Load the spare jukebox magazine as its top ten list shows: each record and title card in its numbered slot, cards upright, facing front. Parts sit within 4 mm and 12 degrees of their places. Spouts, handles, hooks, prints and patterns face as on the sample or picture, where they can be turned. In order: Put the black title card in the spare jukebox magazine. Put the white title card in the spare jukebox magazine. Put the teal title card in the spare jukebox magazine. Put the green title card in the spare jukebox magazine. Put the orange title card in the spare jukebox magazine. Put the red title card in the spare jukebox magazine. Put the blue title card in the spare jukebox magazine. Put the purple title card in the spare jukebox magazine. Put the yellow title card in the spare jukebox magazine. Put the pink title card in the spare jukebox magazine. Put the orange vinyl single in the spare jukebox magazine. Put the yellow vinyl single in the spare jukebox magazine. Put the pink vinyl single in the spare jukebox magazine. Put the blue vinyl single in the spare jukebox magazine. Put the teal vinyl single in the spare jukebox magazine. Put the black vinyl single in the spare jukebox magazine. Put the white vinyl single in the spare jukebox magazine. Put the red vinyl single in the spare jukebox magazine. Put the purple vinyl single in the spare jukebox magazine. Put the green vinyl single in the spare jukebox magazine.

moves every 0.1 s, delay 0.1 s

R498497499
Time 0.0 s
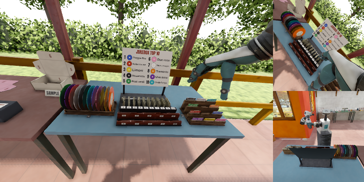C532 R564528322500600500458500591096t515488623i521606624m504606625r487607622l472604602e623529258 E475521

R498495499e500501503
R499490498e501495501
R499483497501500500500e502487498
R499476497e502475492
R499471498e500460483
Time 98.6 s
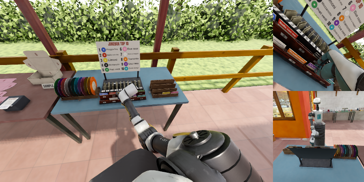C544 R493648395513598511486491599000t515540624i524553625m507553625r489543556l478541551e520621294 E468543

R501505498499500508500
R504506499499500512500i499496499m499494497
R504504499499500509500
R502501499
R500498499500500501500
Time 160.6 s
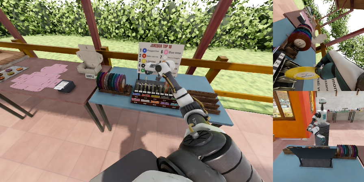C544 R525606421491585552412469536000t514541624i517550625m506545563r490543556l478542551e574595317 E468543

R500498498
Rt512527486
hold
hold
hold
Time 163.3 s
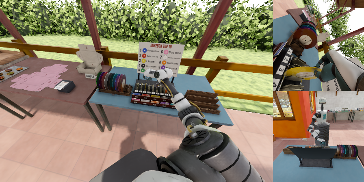C544 R525620421491585552412469536004t515533624i516561626m506544567r490540560l478540554e572600314 E468543

R498476498m500501504r500500502l501499504
R496471498500500499500r500500502l501499503
R484474498499500498500m500501503r500500502
R465482498499499497500m500500502r500500502
R446491497498498496500r500500502
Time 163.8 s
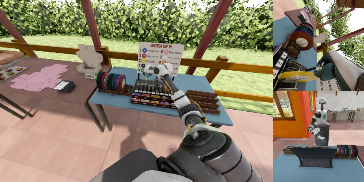C544 R521610421493586551412470537003t515534625i516560625m507545572r490540564l479539559e571598316 E468543

R437495497498498495500m500500501r500500502
R435497497497498494500m500499501
R436498496497499494500
R436498496497499494500m500499501
R436498496498498495500
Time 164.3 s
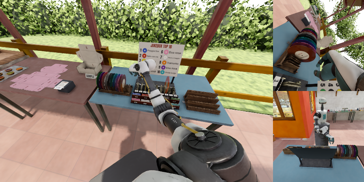C544 R493609420499588547409480535002t515534625i516560625m507544574r490540566l479539560e540603321 E468543

R437497496498498495500
R438497496498498495500
R448501496498499495500
R467508497
R485511498
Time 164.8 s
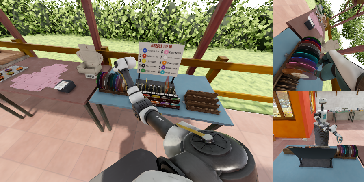C544 R465610419505590544406489533002t515534625i516560625m507543574r490540566l479539560e511595322 E468543

hold
hold
hold
hold
R500503498500499499500
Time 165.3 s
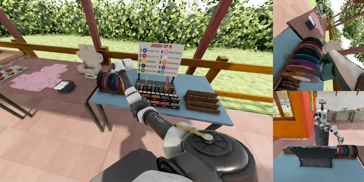C544 R463612419505590544406489533002t515534625i516560625m507543574r490540566l479539560e508595321 E468543

R500508498
R500513498
R500514499
R500513498
R500510498t500506499i500496500
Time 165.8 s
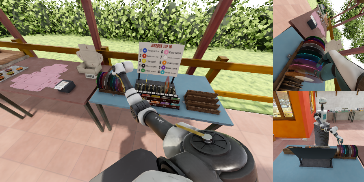C544 R463618419505590543406490532002t515534625i516560625m507543574r490540566l479539560e509596320 E468543

R500505498
Rt500505500i500496500
R499499499t500503500i500495500
Rt500503500
Rt500501500
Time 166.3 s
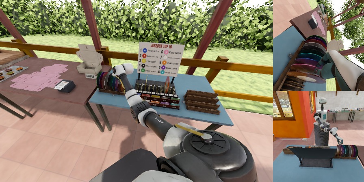C544 R463621418505590544406490532000t515540624i516555626m507543574r490540566l479539560e509597319 E468543

Rt501512496i502489496m500500499r500500499l500500499
Rt503522490i504480490m500500497r500500497l500500497
Rt504528486i505474486l501500497
Ri505475486m500500497r500500497
R501498498i505474486m500500497r500500497l501501497
